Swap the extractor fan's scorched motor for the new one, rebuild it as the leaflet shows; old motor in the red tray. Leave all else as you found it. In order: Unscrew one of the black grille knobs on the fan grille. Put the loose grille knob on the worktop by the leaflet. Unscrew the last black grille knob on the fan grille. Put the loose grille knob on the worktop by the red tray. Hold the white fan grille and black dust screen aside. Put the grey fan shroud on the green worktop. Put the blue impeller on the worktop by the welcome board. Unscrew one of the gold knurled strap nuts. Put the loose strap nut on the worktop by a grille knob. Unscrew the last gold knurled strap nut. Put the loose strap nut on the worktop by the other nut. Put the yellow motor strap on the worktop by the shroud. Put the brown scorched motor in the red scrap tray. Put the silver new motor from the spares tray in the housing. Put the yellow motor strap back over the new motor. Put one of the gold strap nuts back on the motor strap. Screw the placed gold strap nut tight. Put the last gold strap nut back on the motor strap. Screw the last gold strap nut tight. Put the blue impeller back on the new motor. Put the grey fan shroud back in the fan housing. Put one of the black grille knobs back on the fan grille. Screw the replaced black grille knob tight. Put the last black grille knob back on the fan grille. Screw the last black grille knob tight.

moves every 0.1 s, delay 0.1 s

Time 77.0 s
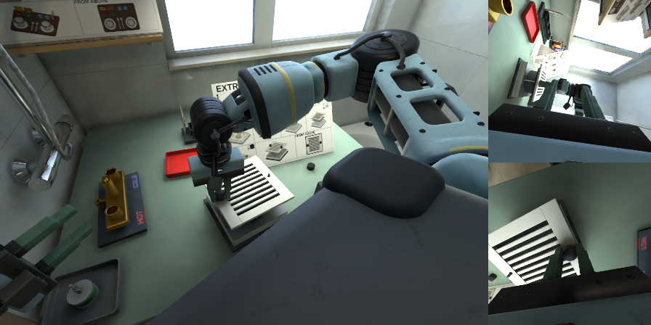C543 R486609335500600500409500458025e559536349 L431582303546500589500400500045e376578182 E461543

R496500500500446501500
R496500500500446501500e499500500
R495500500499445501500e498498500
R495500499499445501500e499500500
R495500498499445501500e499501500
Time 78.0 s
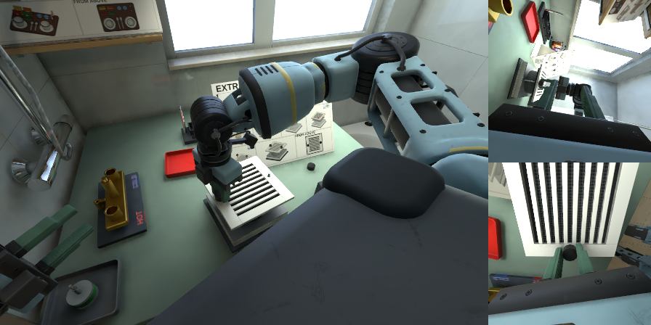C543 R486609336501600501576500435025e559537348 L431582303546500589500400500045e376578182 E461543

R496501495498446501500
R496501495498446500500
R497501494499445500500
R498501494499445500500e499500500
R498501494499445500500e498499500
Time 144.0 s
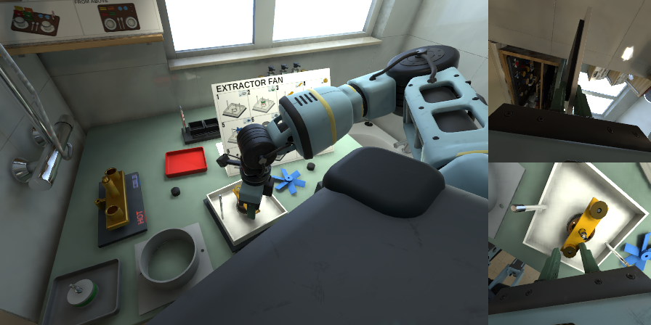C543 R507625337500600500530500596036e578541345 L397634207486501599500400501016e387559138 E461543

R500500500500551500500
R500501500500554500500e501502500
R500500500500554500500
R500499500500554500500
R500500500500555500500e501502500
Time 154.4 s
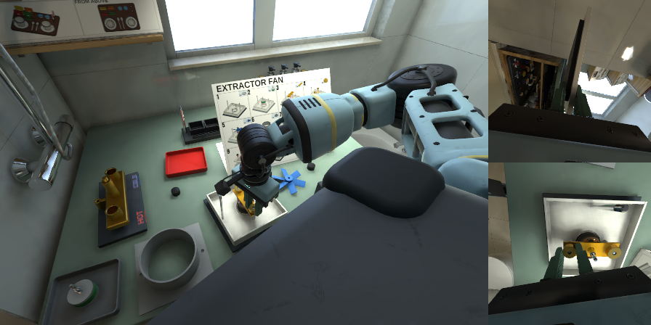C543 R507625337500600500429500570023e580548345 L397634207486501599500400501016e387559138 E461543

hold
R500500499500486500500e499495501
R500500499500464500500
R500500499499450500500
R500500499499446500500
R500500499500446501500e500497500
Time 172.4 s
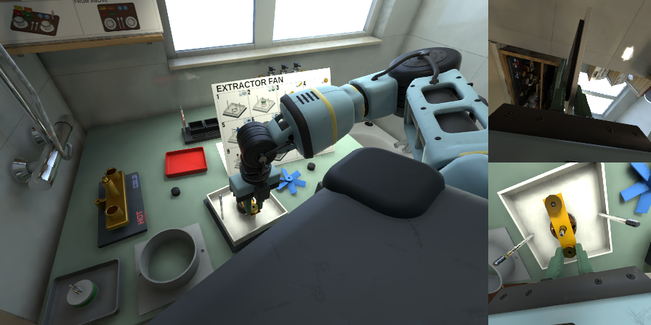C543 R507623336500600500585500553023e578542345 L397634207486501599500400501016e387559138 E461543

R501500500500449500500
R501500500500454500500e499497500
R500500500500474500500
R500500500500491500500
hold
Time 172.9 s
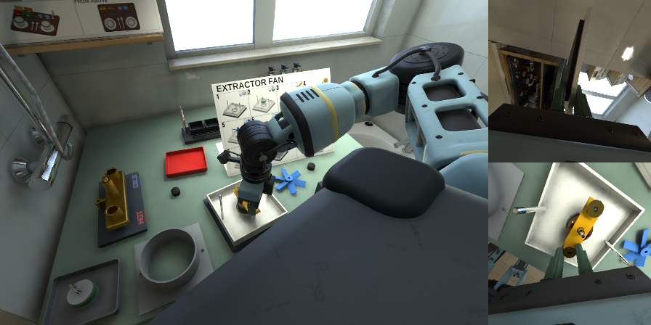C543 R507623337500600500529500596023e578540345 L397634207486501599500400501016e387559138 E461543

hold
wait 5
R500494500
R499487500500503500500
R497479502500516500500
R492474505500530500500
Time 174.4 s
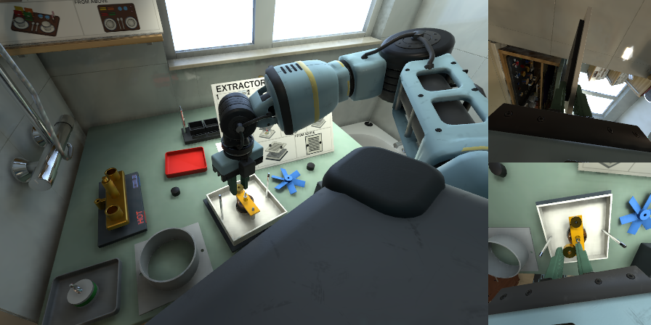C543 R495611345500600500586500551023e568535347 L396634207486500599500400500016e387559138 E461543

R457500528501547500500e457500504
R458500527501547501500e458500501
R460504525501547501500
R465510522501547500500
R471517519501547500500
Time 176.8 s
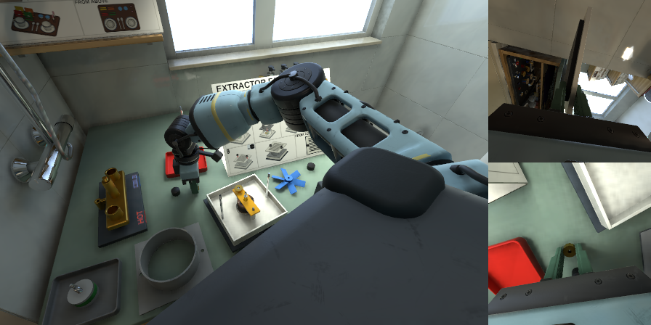C543 R461637366500600500519500402023e528549346 L397634207486501599500400501016e387559138 E461543

hold
hold
hold
R499499501
R499493501
R500483501500509500500
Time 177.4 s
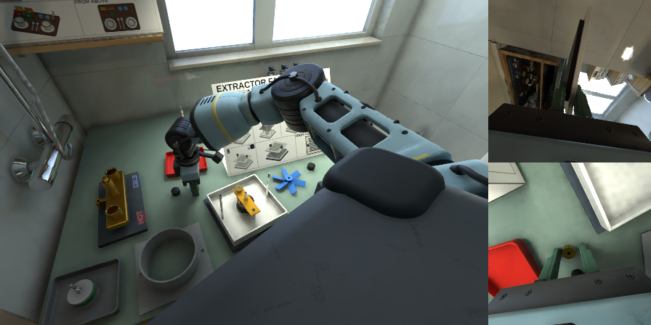C543 R461638365500600500519500402036e528549346 L397634207486501599500400500016e387559138 E461543

R501475500500523500500
R502472499500535500500
R504472499499543500500
R506473498499546500500e508478501
R509476497500547499500
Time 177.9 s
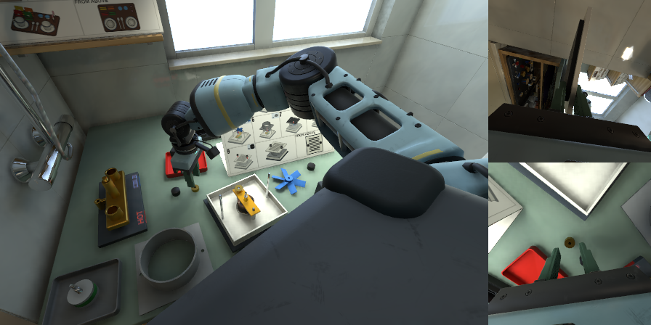C543 R462625365499600500472500404036e531542347 L397634207486500599500400500016e387559138 E461543

R514480495500547499500
R518483494500548500500
R521487494500548500500
R524491492499547500500e525491502
R527494491499547499500e528495502
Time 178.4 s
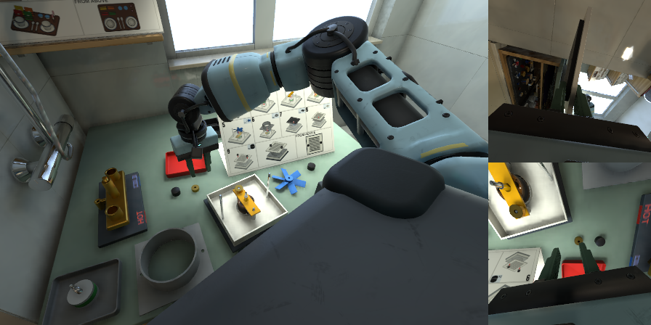C543 R470615363499600500408500461036e540531347 L397634207486500599500400500016e387559138 E461543

R530497490500548499500e531497501
R532499489500548499500e534503501
R533500489500548500500
R531502489499545500500
R528500490500541500500e531506497
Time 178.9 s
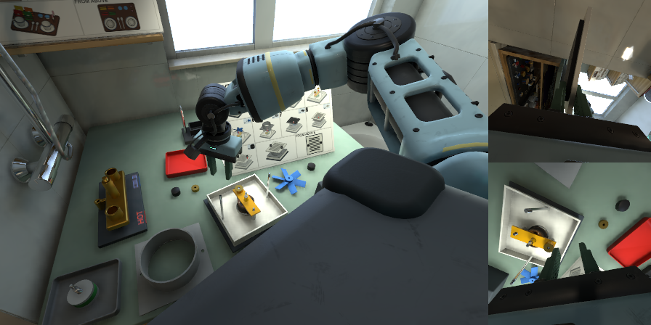C543 R486613357500600500411500546036e557531348 L397634207486501599500400501016e387559138 E461543

R522500493500531499500e524508498
R514500496499520499500
R507501497499511500500
hold
R501500499500501500500
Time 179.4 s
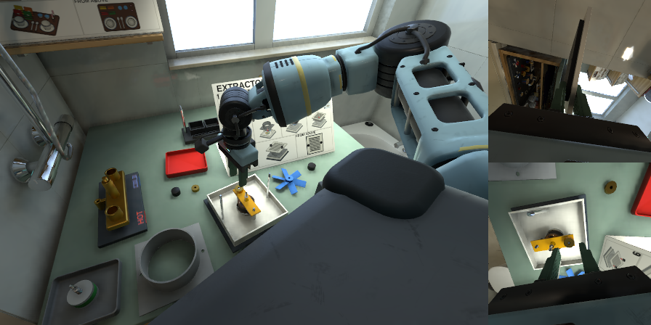C543 R496613354500600500445500583036e569533346 L397634207486501599500400501016e388559137 E461543

hold
hold
hold
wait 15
R500502501500497500500
R500504501500493500500
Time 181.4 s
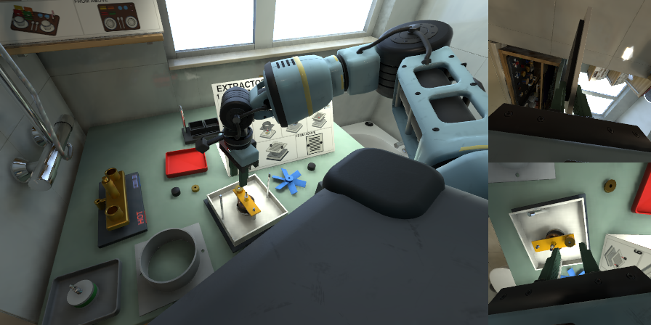C543 R496613353500600500445500584036e569533347 L397634207486501599500400501016e388559138 E461543

R500507500500487500500
R500511500500483500500
R501518500500488500500
R501522500
R500519500500499500500
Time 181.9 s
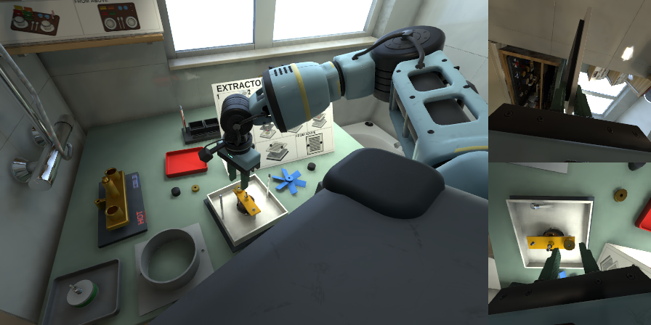C543 R497618354500600500429500571036e568535347 L397634207486501599500400501016e388559138 E461543

R500512500
R500506500
R500503500500500500464
R500501500
hold
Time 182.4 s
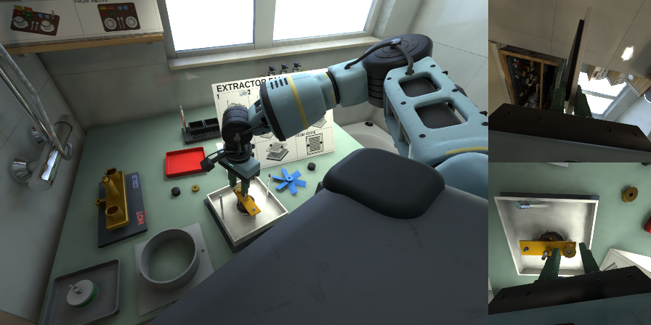C543 R496624354500600500429500570035e567538348 L397634207486501599500400500016e388559138 E461543

hold
hold
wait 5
R500500500500478500500e499497499
R500500500500456500500
R500500500500448501500
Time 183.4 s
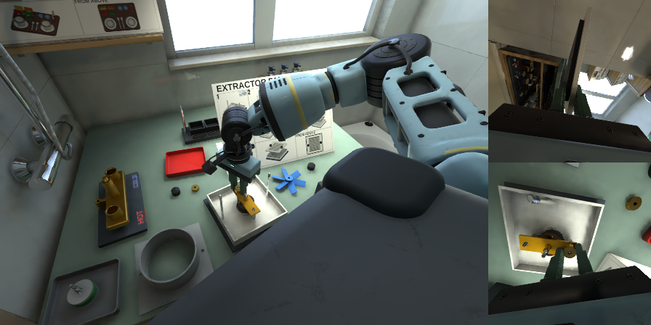C543 R496625354500600500415500553023e566538348 L396634207486500599500400500016e387559138 E461543

R500500501500447501500e501500500
R500500501500447501500
R500500501500447501500
R500500501500447501500
R500500501500446501500e500498500
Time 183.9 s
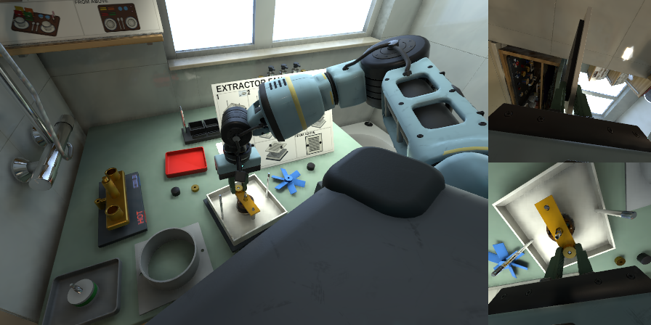C543 R496625354500600500409500459023e566538348 L396634207486501599500400501016e387559138 E461543

R500500500500446501500
R500500500500446501500
R500500500500446501500
R499500500500447501500e500499500
R499500500500447501500
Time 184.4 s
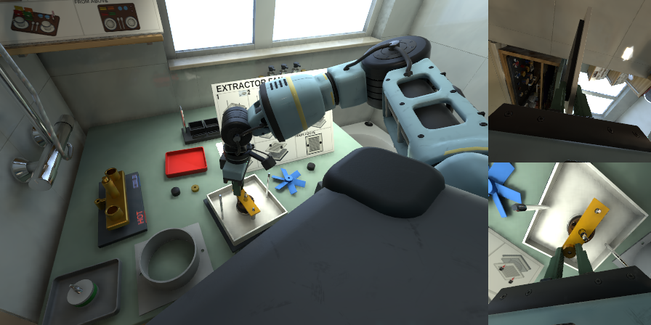C543 R496625354500600500485500401023e566539348 L397634207486501599500400500016e387559138 E461543

R499500500500446500500
R500500500500446500500e500500500
R500500500500447501500
R500500500500447500500
R500500500500447500500e499499500
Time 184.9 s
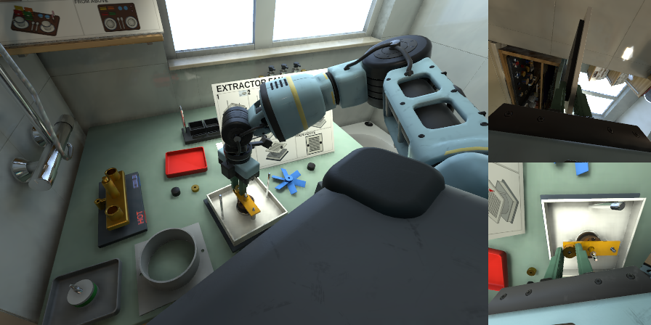C543 R497625354500600500575500434023e567538348 L397634207486501599500400500016e387559138 E461543

R500500500499447500500
R500500500499446500500
R500500500500446500500e500500500
R500500500500446500500
R500500500500447500500
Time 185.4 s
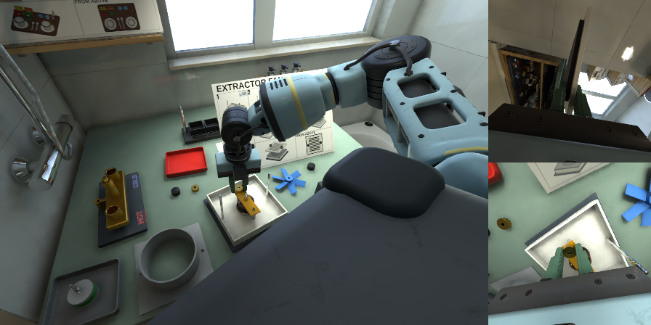C543 R496625354500600500596500527023e567538348 L397634207486501599500400501016e387559138 E461543

R500500500500447500500e500499500
R500500500500447500500
R500500500500450500500
R500500500500468500500
hold
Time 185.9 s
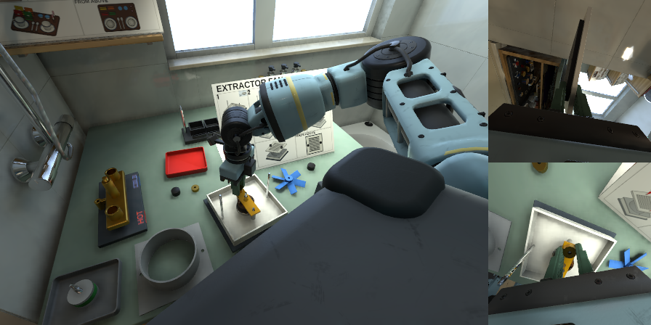C543 R496625354500600500536500593023e567539348 L397634207486501599500400501016e387559138 E461543

hold
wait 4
R500501500499500500513
hold
hold
hold
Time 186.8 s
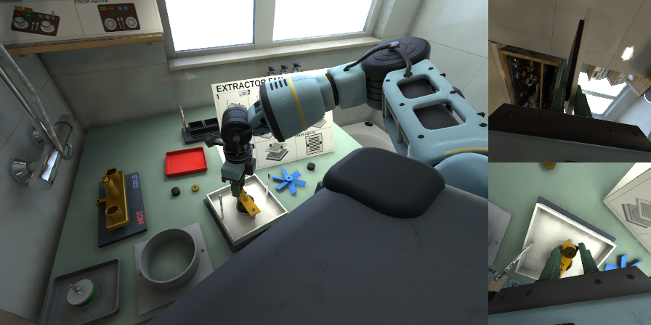C543 R496625354500600500532500595036e567539348 L397634207486501599500400501016e387559138 E461543

R500500500500501500500
R500500500501518500500e500497500
R500500500501539500500
R500499500500551500500
R500499500500554500500e500499500
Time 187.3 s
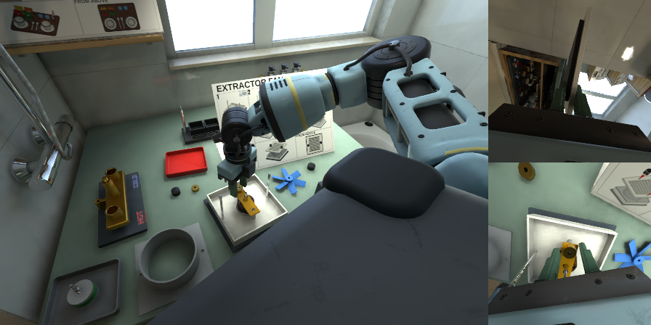C543 R496625354500600500565500576036e566539348 L397634207486501599500400501016e387559138 E461543

R500500500500554500500
R500500500500554500500
R500500500500555500500e500498500
R500500500500555500500
R500500500500554500500
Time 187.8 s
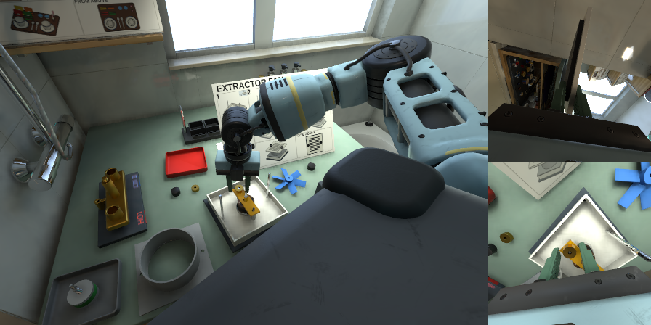C543 R496624354500600500599500485036e567538348 L397634207486501599500400501016e387559138 E461543

R501500500500554500500e500499500
R500500500500554500500
R499500500500553500500
R500500500500554500500e500499499
R501500500500554500500
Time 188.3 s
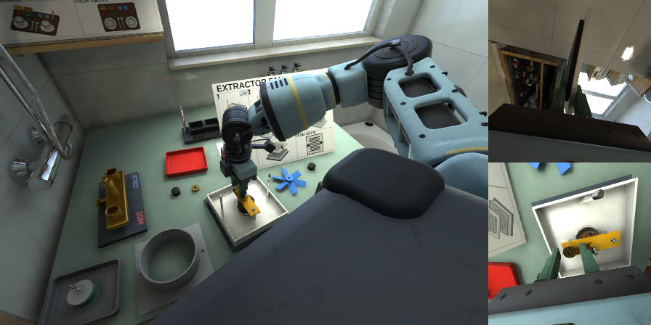C543 R497624354500600500541500409036e567538348 L397634207486501599500400501016e388559138 E461543

R500500500500554500500
R501502500500554499500e499500501
R500499501500555500500
R499499500500554500500
R500500500500554500500e499498500
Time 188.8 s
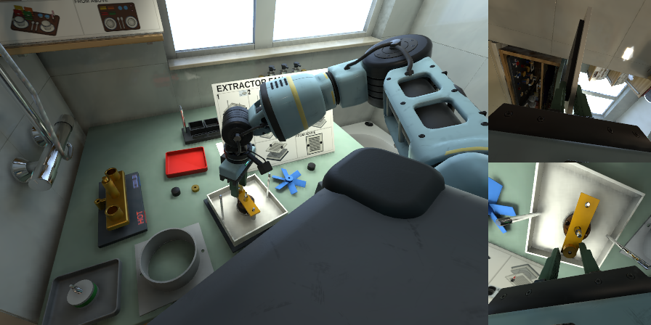C543 R497624354499600500444499417036e567538348 L397634207486501599500400501016e388559138 E461543

R500501500500554499500
R500500500500554499500
R500499500500554500500
R501500500500555500500e500498499
R500500500500555500500
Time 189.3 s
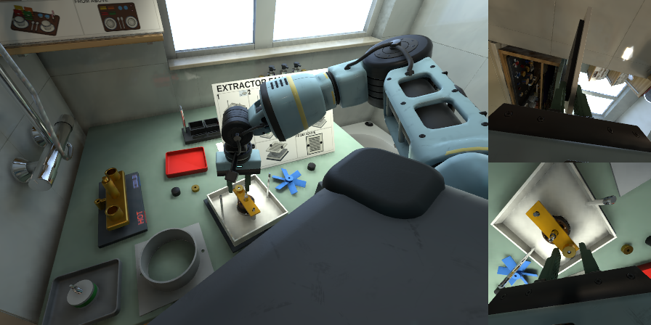C543 R497624354500600500400500502036e567538348 L397634207486501599500400500016e388559138 E461543

R499500500500554500500
R501502499500552499500
R501500500500536499500e499498500
R500499500500515500500
hold
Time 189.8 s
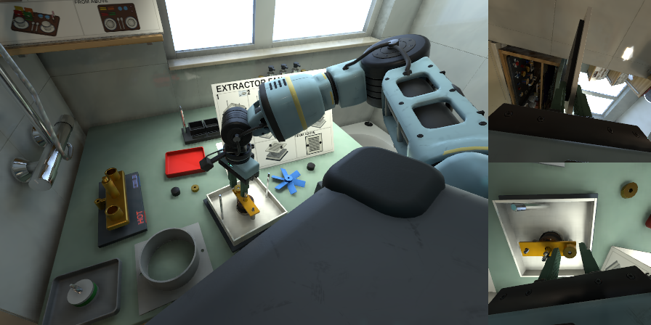C543 R496625354500600500434500575036e566538348 L396634207486501599500400501016e387559138 E461543

R500500500500500500464
hold
hold
hold
R500500500500498500500
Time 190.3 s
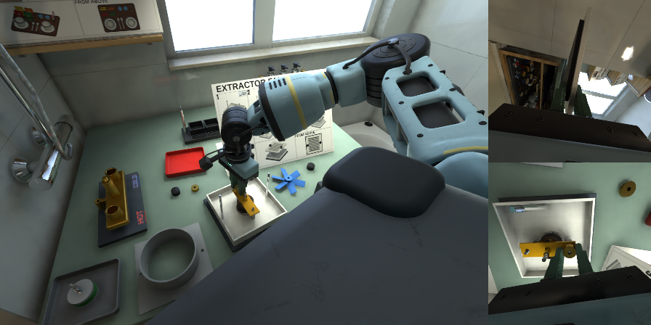C543 R496625354500600500434500575023e566538348 L396634207486501599500400501016e387559138 E461543

R500500500500482500500
R500500500500461500500
R500500500500449500500e500500500
R500500500500446500500
R500500500500446500500
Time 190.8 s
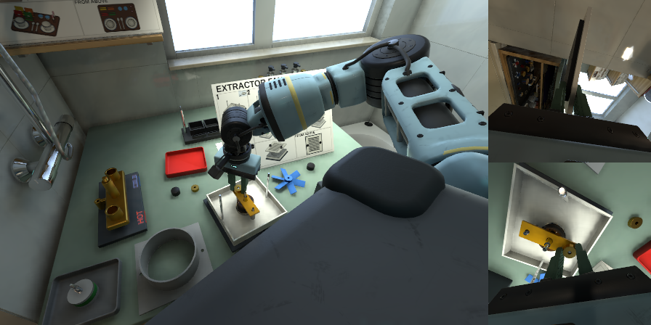C543 R496625354500600500404500527023e566538348 L396634207486501599500400500016e387559138 E461543

R500500500500446501500e500499500
R500500500500446501500
R500501500500446500500
R500501500500446500500
R500501500500445500500e500499500
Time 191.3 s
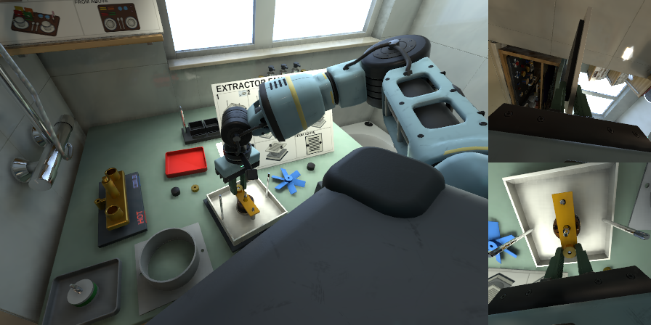C543 R496625354500600500426500433023e566538348 L396634207486501599500400500016e387559138 E461543

R500501500500445500500
R500501500500445500500
R500501500499446500500e500500500
R500501500499446500500
R500501500500446500500
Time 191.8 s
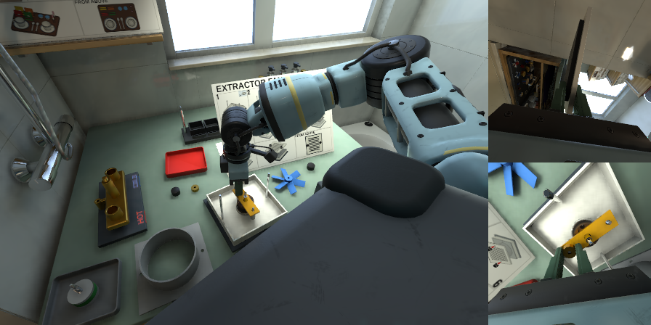C543 R496625354500600500517500401023e566538348 L396634207486501599500400500016e387559138 E461543

R500501500500446501500e500500500
R500501500499446500500
R500501500500445500500
R500501500500446500500
R500501500500446500500e499499500
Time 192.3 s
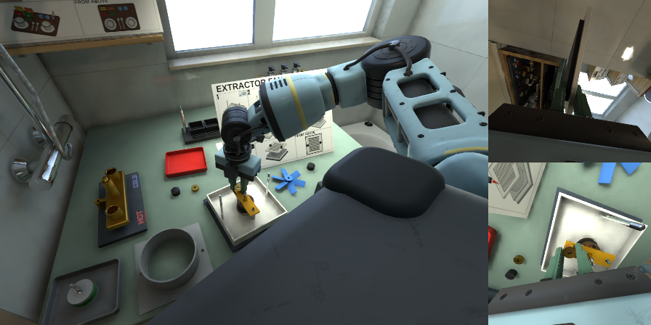C543 R496625354500600500593500462023e566538348 L397634207486501599500400501016e387559138 E461543

R500501500499446500500
R500501500499446500500
R500501500500446500500e500500500
R500501500500446500500
R500501500500446500500
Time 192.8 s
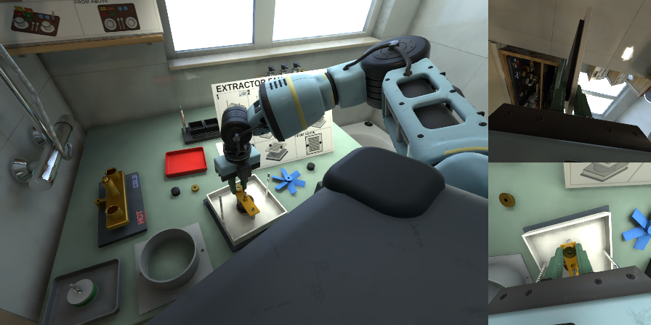C543 R496625354500600500582500558023e566539348 L396634207486501599500400500016e387559138 E461543

R500501500500448500500e500500500
R500501500500463500500
hold
R500501500500497500500
hold
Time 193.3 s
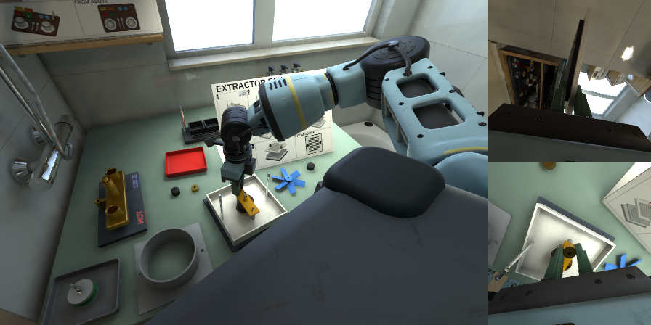C543 R496625354500600500532500595023e566539348 L396634207486501599500400501016e387559138 E461543

hold
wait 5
R500501500500501500513
hold
hold
hold
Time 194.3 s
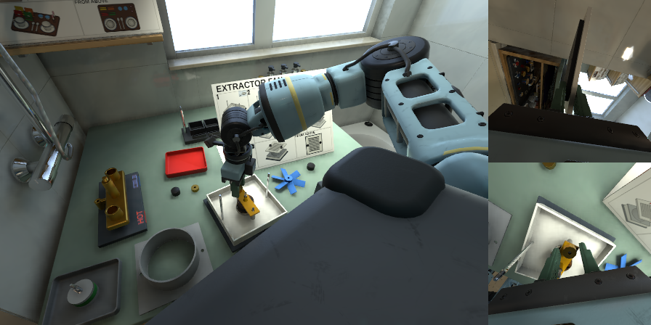C543 R496625354500600500532500595036e566539348 L396634207486501599500400501016e387559138 E461543

R500500500500510500500
R500500500500531500500
R500500500500548500500e500499500
R500500500500554500500
R500500500500554500500
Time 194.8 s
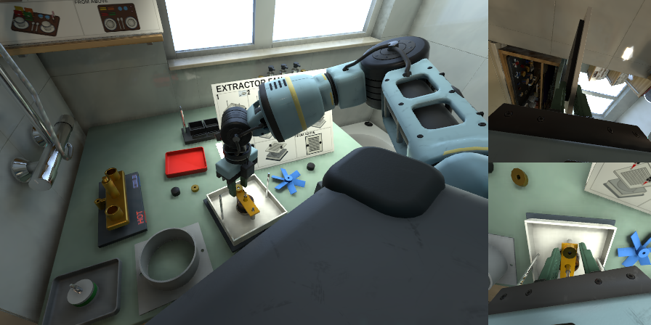C543 R496625354500600500574500567036e566539348 L396634207486501599500400501016e387559138 E461543

R500500500500554500500e500499500
R501500500500554500500
R500500500500554500500
R500500500500554500500e500499500
R500500500500554500500
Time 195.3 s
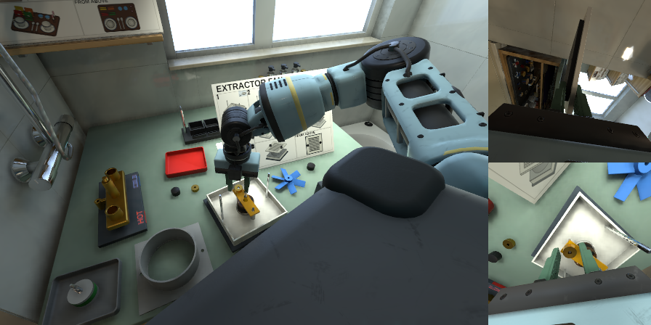C543 R496625354500600500597500474036e566539348 L396634207486501599500400500016e387559138 E461543

R500500500500554500500
R500500500500554500500e500499500
R500500500500554500500
R500500500500554500500
R500500500500554500500e499499500
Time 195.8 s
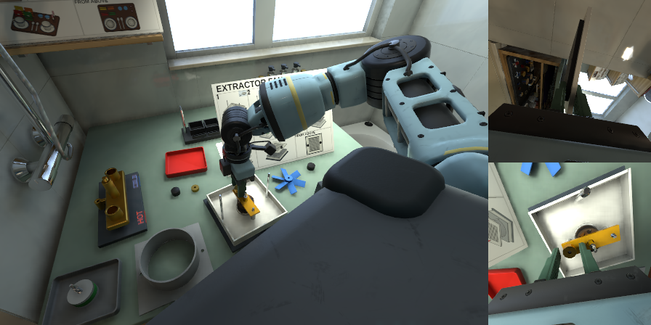C543 R496625354500600500530500405036e566538348 L397634207486501599500400500016e387559138 E461543

R500500500500555500500
R500500500500555500500
R501501500500554499500e499499500
R500500500500553499500
R499499500500554500500
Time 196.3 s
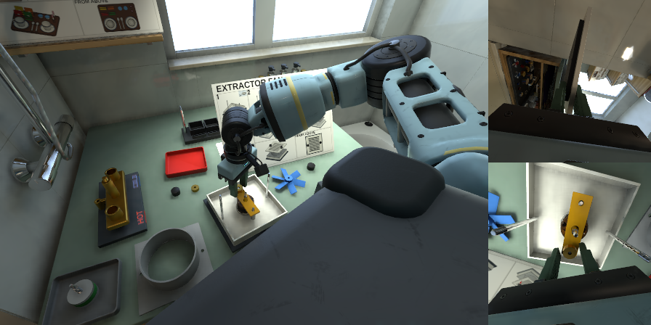C543 R496625354500600500435500424036e566538348 L396634207486500599500400500016e387559138 E461543

R500501500500555500500e500499500
R500500500500554500500
R500500500500554499500
R501500500500554499500e499499500
R500500500500554500500
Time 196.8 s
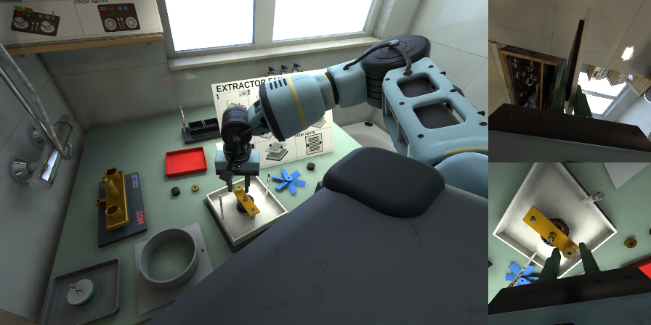C543 R496625354500600500401500514036e566538348 L397634207486501599500400501016e387559138 E461543

R500500500500555500500
R501501500500544499500e499499500
R500500501500523500500
hold
hold
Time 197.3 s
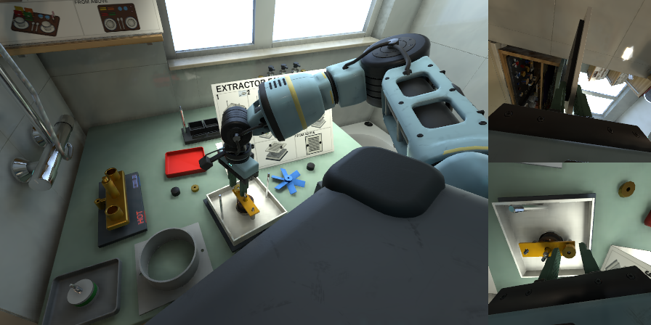C543 R496625354499600500435500576036e566538348 L396634207486501599500400500016e387559138 E461543

R500500500500499500464
hold
hold
hold
R500500500500490500500
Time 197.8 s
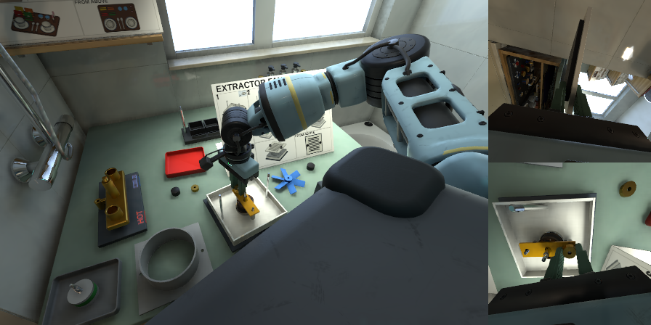C543 R496625354500600500434500575023e566538348 L396634207486501599500400501016e387559138 E461543

R500500500500469500500
R500500500500453500500
R500500500500447500500e499498500
R500500500500446500500
R500500500500446501500
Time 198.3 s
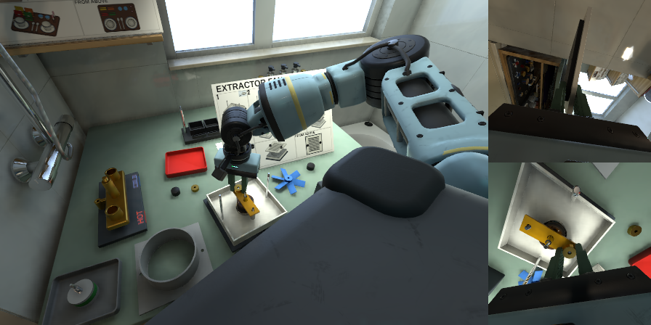C543 R496625354500600500401500515023e566538348 L396634207486501599500400500016e387559138 E461543

R500500500500446501500e501500500
R500500500500445501500
R500500500500446501500
R500500500500446501500e500500500
R500500500500446501500
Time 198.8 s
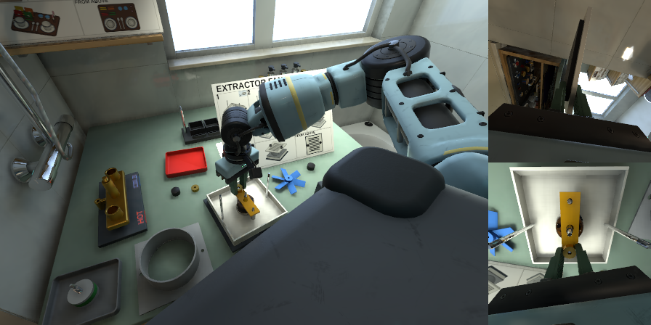C543 R496625354500600500434500425023e566538348 L397634207486501599500400501016e387559138 E461543

R500500500500446500500
R500500500500446500500
R500500500500446500500e500499500
R500500500500446500500
R500500500499445500500
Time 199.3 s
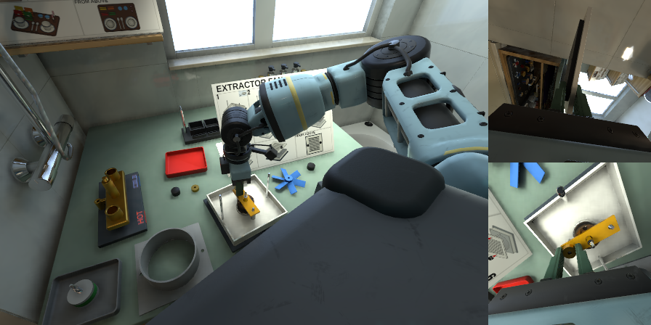C543 R496625354500600500528500404023e566538348 L397634207486501599500400501016e387559138 E461543

R500500500499445500500e500499500
R500500500500446500500
R500500500500446500500
R500500500500446500500e500500500
R500500500500446500500
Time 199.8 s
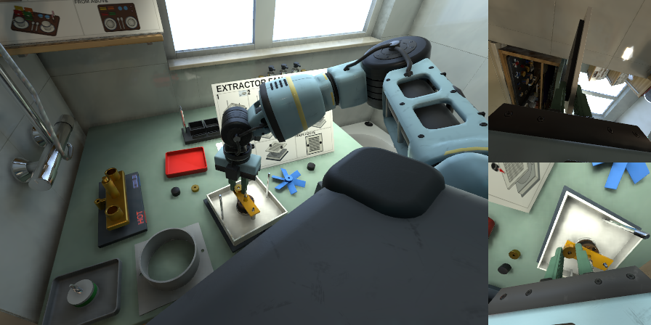C543 R496625354500600500596500473023e567539348 L397634207486501599500400501016e387559138 E461543

R500500500499445500500
R500500500499446500500e500499500
R500500500500446500500
R500500500500446501500
R500500500500445501500e500500500
